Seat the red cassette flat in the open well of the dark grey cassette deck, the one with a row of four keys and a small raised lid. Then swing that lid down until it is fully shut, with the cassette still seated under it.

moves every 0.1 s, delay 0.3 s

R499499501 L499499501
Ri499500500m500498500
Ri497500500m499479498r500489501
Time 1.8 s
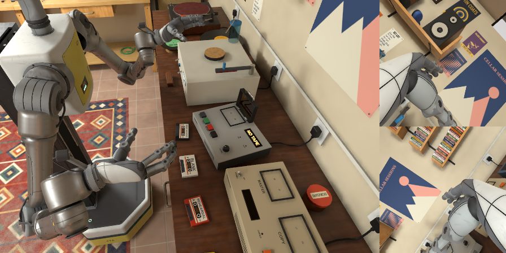C547 R475616348549494587587497451104t509490633i525612635m507613635r489613631e378691330 L502608486576483437443530424104t509510633i525388635m507387635r489387631e414695535

Ri494500500m498453484r499455493
Ri493500499m500443458r499437468
Rm501460454r500448443
Rm502484469r500477451
Rm501496488r501496478
Rm500499493r502500493
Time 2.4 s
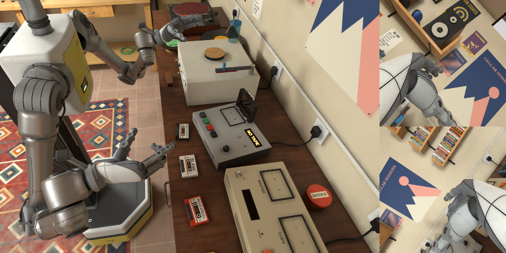C547 R475616348549494587587498451077t509490633i518612634m505555605r488554610e378691330 L502608486576483437443530423104t509510633i525388635m507387635r489387631e414695535

Rm500500495r501501497
Rt500503501i499497501
R502504500495500500500t501506501i500490502 L498499502
R508511498489499501500t502509500i500490501 L498499503
R515518496482498502500t502510500 L498500506
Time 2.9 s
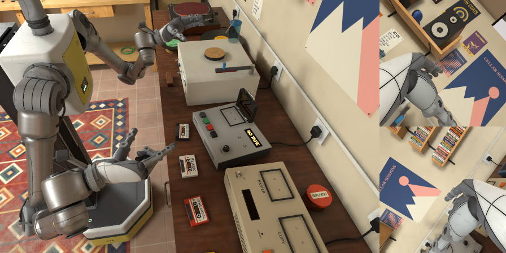C547 R475616348549494587587498451073t509490633i516612634m507547581r489544572e378691330 L502608486576483437443530424104t509510633i525388635m507387635r489387631e414695535

R520524495475498504500t501503500i500496500 L499500508
R521526495470497505500t501503500 L498499510
R520526497469497505500t500504500i500495500m500500499r500500499 L498499512
R519525497469496505500t500499500i499500500m500500499 L498499515
R518526498468496506500t500500499i500501500m500499500 L498499517
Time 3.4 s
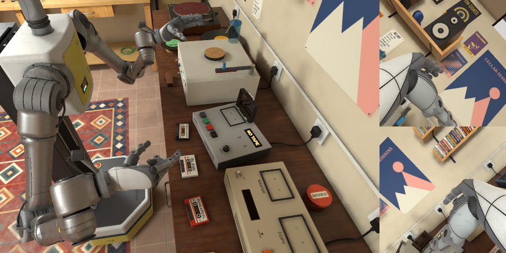C547 R482626346546521586589487456057t510501634i516600635m507547580r489544572e380687324 L502608489576483437443530424104t509510633i525388635m507387635r489387631e413695536

R516525499468496506500t500499500m500500501 L497500517e492497515
R515525500469496506500t500501500r500500501 L497500518e491496516
R515525500469495506500 L497499519
R514526501468495506500 L498499519
R513528501469494506500e518470482 L498499519
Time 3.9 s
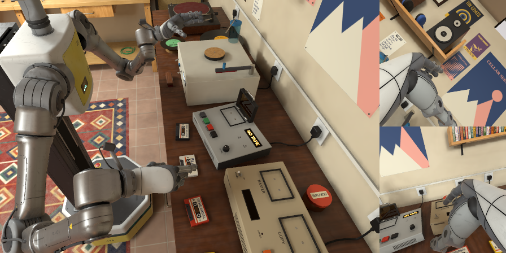C547 R491642344536567565593476473055t511502634i516599636m507547580r489544571e385673310 L502608496576483437443530424104t509510633i525388635m507387635r489387631e409694542

R512529502469493506500 L498499519
R512531503469493506500 L498499518
R512532503469493506500 L498500518
R511535503470492505500e525462487 L498500516e491496511
R510538504470491505500e528449485 L497499515e492496511
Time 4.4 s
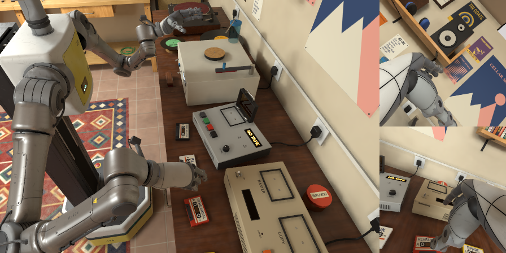C547 R499660342520597517598480499055t511503634i516599636m507547581r489544572e395654298 L501608506576483437443530424104t509510633i525388635m507387635r489387631e403692550

R507543505471491505500e532447488 L497499513e494497508
R505547503474492504500e534467497 L498499511e494498506
R503542502483494503500e525487502 L499500508e496498504
R501533502493497501500e513501503 L499499505e497499502
R499519501 L498499503e499500501
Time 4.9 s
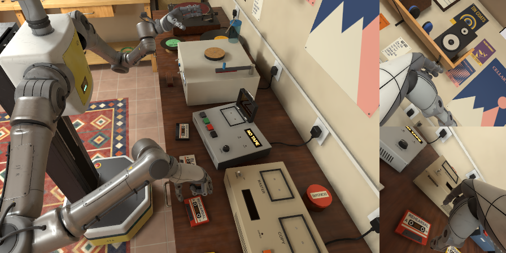C547 R504679342512595472598493519055t511503634i516599636m507547581r489544572e406636293 L501608512576483437443530424104t509510633i525388635m507387635r489387631e400690555

R498508501
hold
hold
hold
hold
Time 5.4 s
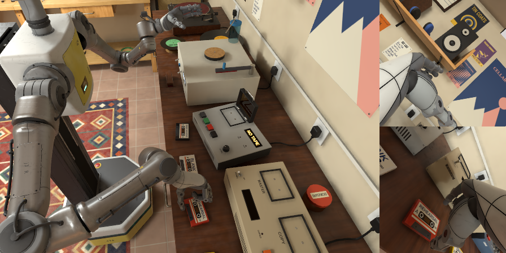C547 R504691341512592463597497524055t511503634i516599636m507547581r489544572e412634293 L501608514576483437443530424104t509510633i525388635m507387635r489387631e398690556

L498499501
R498497501
L498499501
L498499501
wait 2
R499506500
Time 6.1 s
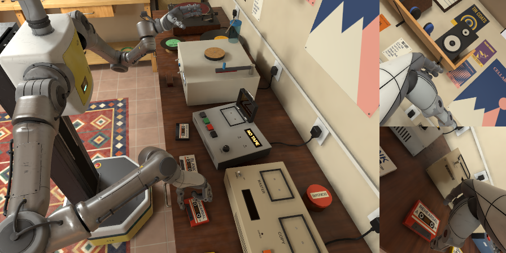C547 R504691341512592463597497524055t511503634i516599636m507547581r489544572e412634293 L501608514576483437443530424104t509510633i525388635m507387635r489387631e398690556

R500514499
R500521498
R500521499499501500500t500502500i500499500
R499519500m500500499
R499514501500500500500t500507500i500493500m500500498r500500498
R499508501t500502500i500498500m500500499r500499500
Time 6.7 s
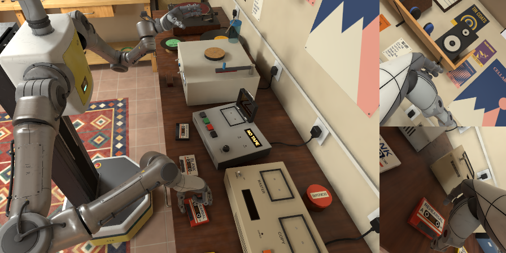C547 R505698341511592462597497523054t511503634i516599636m507547581r489544572e412638294 L501608514576483437443530424104t509510633i525388635m507387635r489387631e398689556

Rt500506500i500495500r500500499
Rt500498500i500502500m500500501r500500501
Rt500501500i500499500
Rt501503500i500496500
Rt501508500i500492500
Rt500499500i499500500
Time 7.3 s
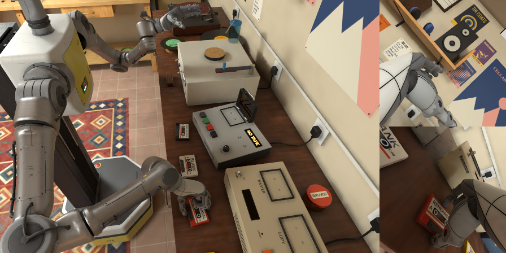C547 R505703341511592462597498523047t512508634i516595636m507547580r489544571e412641295 L501608514576483437443530424104t509510633i525388635m507387635r489387631e398689556

Rt500504500i500496500m500500499r500500499
Rt501510499i501490499m500500497r500500497
Rt501517499i502484499m500500496r500500497
Rt500515499i501486499r500500497
Rt501516498i501484498m500500497r500500497
Rt501516498m500500497r500500497
